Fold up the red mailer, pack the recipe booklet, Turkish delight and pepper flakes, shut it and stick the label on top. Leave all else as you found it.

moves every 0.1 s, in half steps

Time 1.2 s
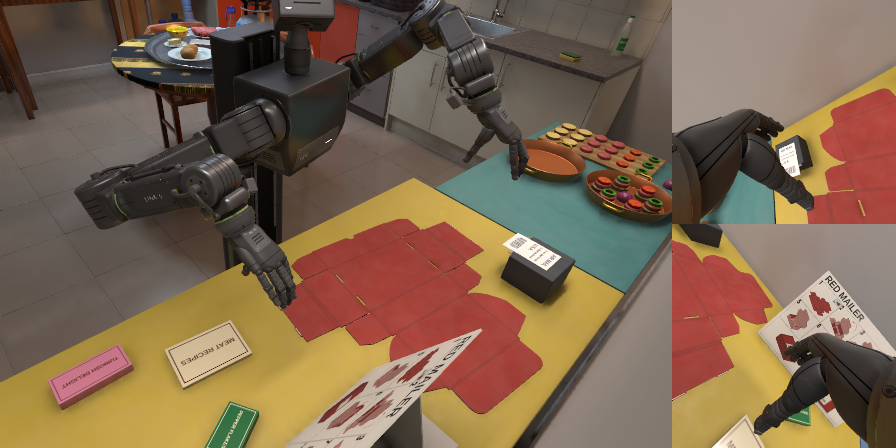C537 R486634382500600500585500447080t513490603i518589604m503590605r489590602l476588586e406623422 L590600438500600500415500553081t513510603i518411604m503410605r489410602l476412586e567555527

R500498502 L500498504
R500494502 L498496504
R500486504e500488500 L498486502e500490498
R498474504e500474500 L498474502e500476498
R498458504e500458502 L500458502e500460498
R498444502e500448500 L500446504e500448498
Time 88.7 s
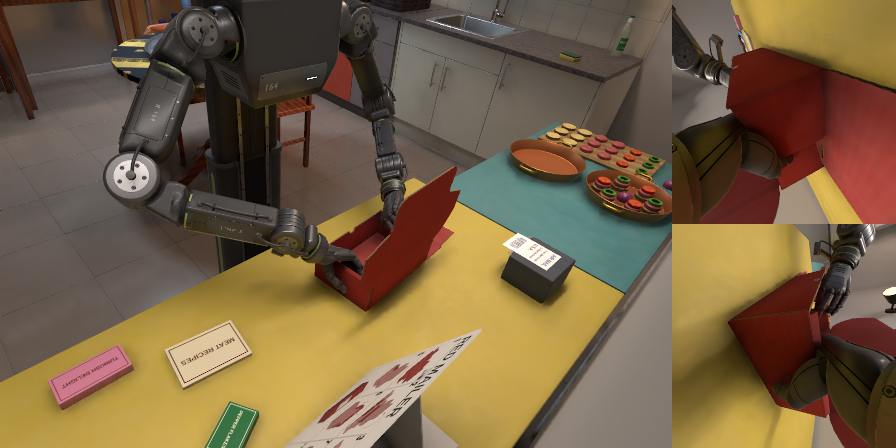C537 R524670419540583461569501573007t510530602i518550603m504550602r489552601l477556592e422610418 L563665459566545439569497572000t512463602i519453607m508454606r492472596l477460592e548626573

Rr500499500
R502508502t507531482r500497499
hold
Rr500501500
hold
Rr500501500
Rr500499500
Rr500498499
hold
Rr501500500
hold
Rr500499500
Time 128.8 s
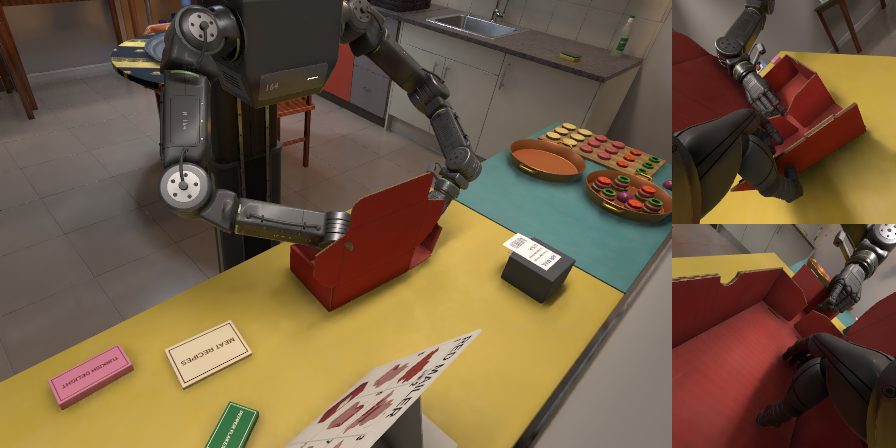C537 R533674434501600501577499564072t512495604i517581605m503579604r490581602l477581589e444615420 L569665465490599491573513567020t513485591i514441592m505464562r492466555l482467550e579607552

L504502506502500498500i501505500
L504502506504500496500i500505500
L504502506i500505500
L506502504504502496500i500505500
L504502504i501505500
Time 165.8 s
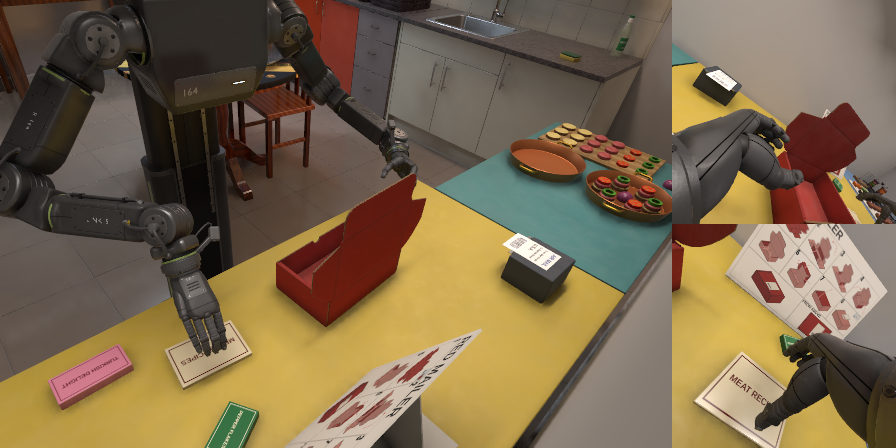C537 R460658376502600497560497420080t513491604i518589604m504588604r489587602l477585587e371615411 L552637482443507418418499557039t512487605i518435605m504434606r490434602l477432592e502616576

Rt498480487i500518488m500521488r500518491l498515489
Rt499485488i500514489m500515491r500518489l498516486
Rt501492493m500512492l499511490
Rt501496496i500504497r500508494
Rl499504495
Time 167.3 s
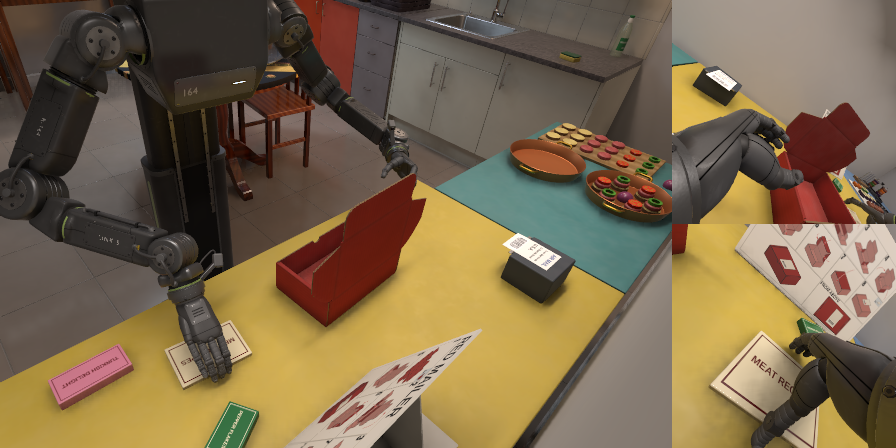C537 R460675376502600498559497419080t512479596i518600596m504602596r489605593l476601575e373620417 L552637482443507418418499557039t512487605i518435605m504434606r490434602l477432592e502616576

Rt501518508i499490505m500494502
Ri500493503m500496501
Rt500486492i500510495m500505498
Rt500482490i500512494m500507498
Rt500480488i500511494
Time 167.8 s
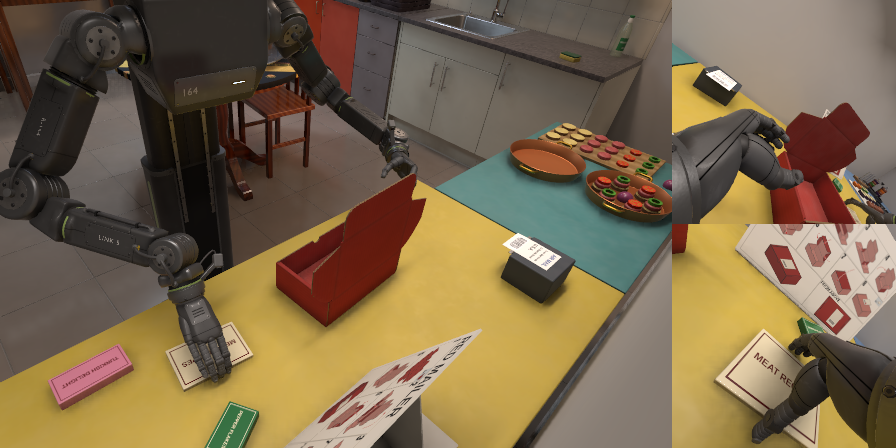C537 R460675376502600498559497419080t513479597i518601596m504602597r489605593l476601575e373620417 L552637482443507418418499557039t512487605i518435605m504434606r490434602l477432592e502616576

Rt500495497i500500501m500499502r500497502l500499501
Rt500502501i500494504m500496503r500495504l501497503
Rt500504502m500495503r500495504
Rt500505502i500493504m500495503r500495504l500497503
Rt500504503i500495503m500495503r500494504l500496503
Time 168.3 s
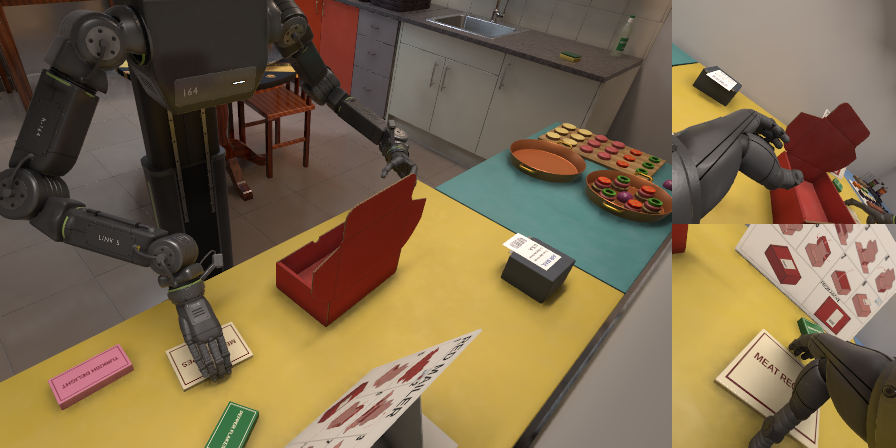C537 R460675376502600498559497419080t513475594i517599598m504599600r489600597l476598578e373620417 L552637482443507418418499557039t512487605i518435605m504434606r490434602l477432592e502616576

Rt500503502i500495503m500496503r500493504l500496504
Ri500496503m500496503r500493504l500496504
Rt500501501i500496503m500496503r500493503l500495504
Rt500503502i500495503m500495503r500493502
Rt500504503i500493503m500494502r500493501l500494504
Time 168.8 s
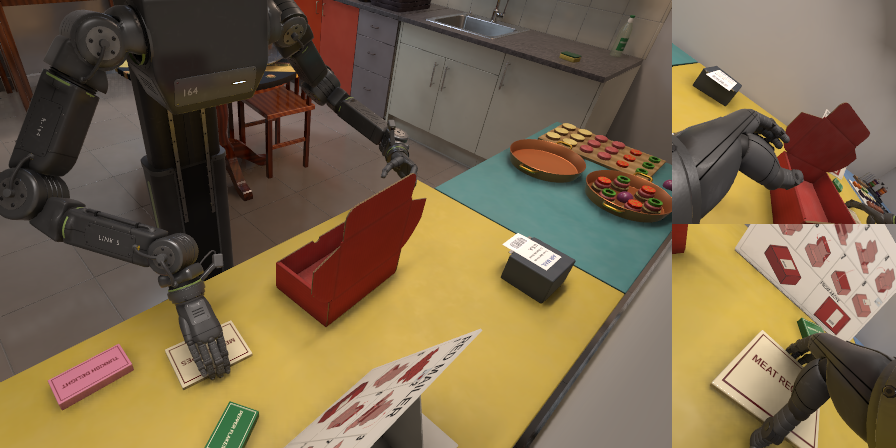C537 R460675376502600497559497419080t513479597i517593603m504594604r489590602l476591583e373620417 L552637482443507418418499557039t512487605i518435605m504434606r490434602l477432592e502616576

Rt500505502i500493502m500493501r500495500l500495503
Rt500505503i500494502m500493501r500496500
R498502502500500500500t499500500i500501500r500501500
Rm500496501
hold
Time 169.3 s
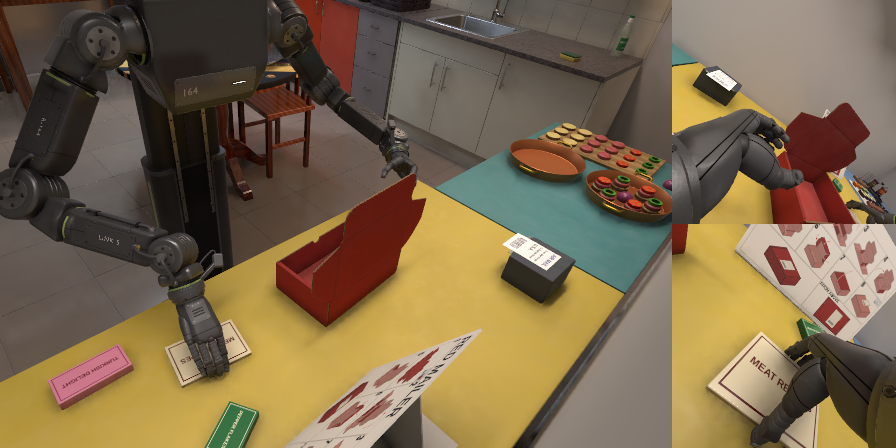C537 R460675376502600497559496419080t513481599i517589604m503590605r489587602l476586586e373620417 L552637482443507418418499557039t512487605i518435605m504434606r490434602l477432592e502616576

R498502500t500501500
hold
Rt500506502i500498501m500501500l500498501
Rt500511504i500495502m500499501r500499500
Rt500516505i500492503m500497501
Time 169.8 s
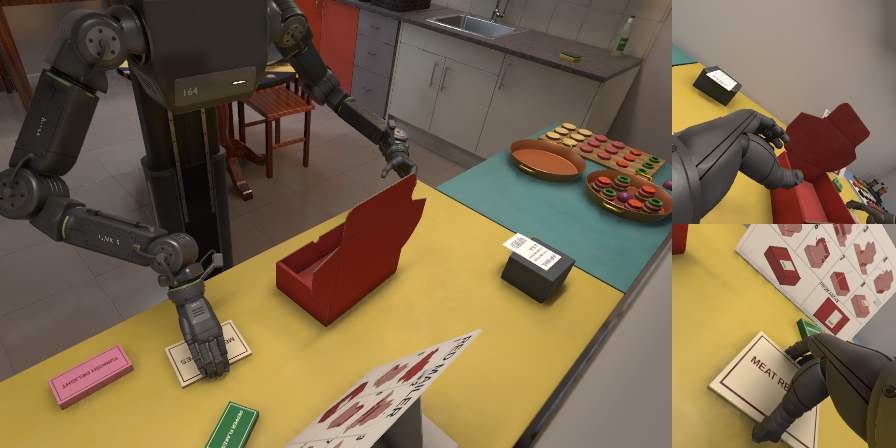C537 R460675376502600497559496419080t512484600i517589604m503590605r489588602l477585587e373620417 L552637482443507418418499557039t512487605i518435605m504434606r490434602l477432592e502616576

Ri500490503m500495501r500497501
R498502500t500512503
Ri500489503r500495501
Rt499510502i500488503r500496501
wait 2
R498494500
R498482500
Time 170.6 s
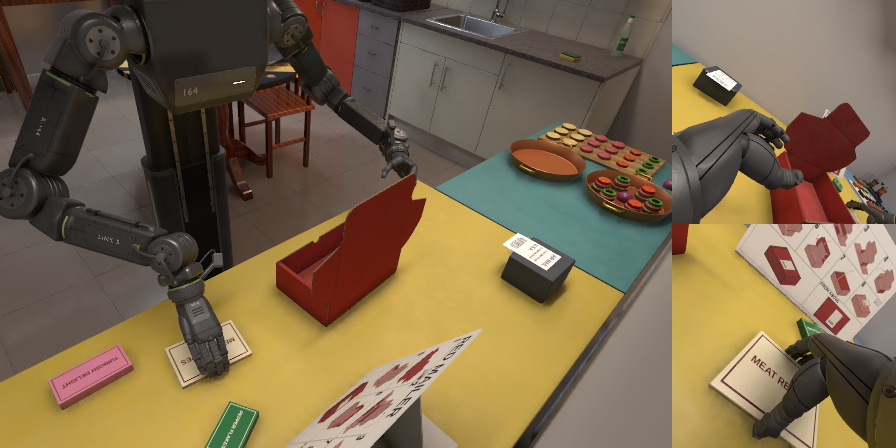C537 R460675377502600497559497419080t513486601i518589604m503589605r489589602l477584587e373620417 L552637482443507418418499557039t512487605i518435605m504434606r490434602l477432592e502616576

R498466500
R500450500
R498440502e491480480
R498438502t498509502r501495501e491478478
R498452502
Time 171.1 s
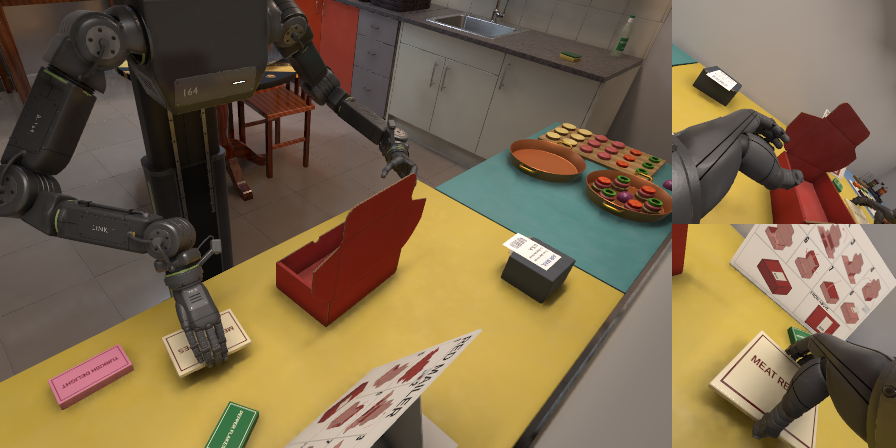C537 R460665376502600497559497419080t513486601i518589604m503589605r490589602l477584587e371618414 L552637482443507418418499557039t512487605i518435605m504434606r490434602l477432592e502616576

hold
hold
Rt497508502
hold
R498498500
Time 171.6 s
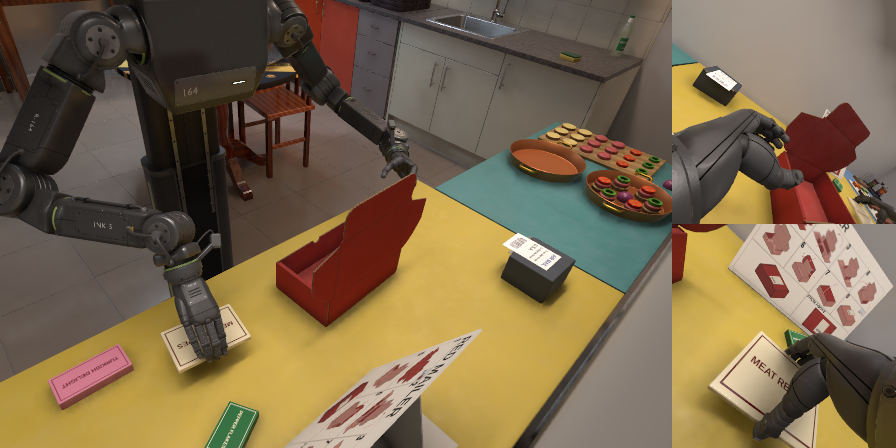C537 R460663377502600497559497419080t512485601i518589604m503589605r490588602l477584587e371616413 L552637482443507418418499557039t512487605i518435605m504434606r490434602l477432592e502616576

R502492504
R519460519
R539424541500498500500
R564410568500494500500
R587416589500490500500e577498466
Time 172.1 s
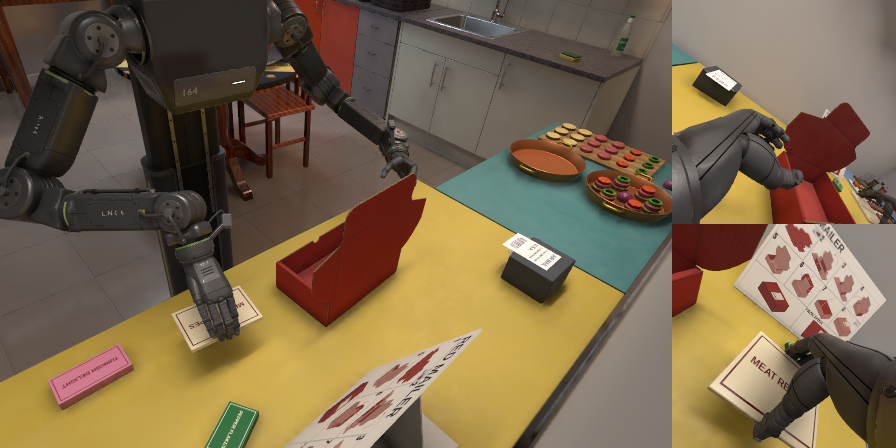C537 R466653383502600497560497420080t512485601i518588604m503589605r490588602l477584587e375617412 L552637482443507418418499557039t512487605i518435605m504434606r490434602l477432592e502616576

R599434601500486498500t500509502r500495501e591442411
R601450603500486498500e608384371
R599466601500486500500e632352368
R597476601502488502500e655350397
R599484601502488502500e670368439
